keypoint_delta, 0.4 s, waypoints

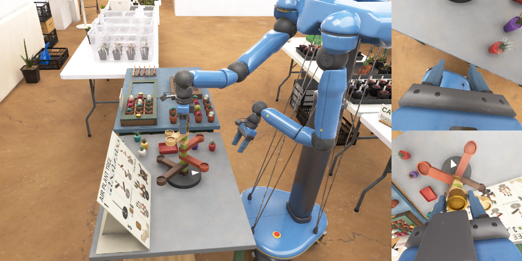R -35 707 1147, 0 100 0, -6 0 -100, 54. L 233 898 1281, -40 90 -14, -34 0 94, 57. Base. Camera 989, 1 53 85, 100 -2 0

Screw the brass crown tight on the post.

R500500500500500483502500519 L500500500 B500500500
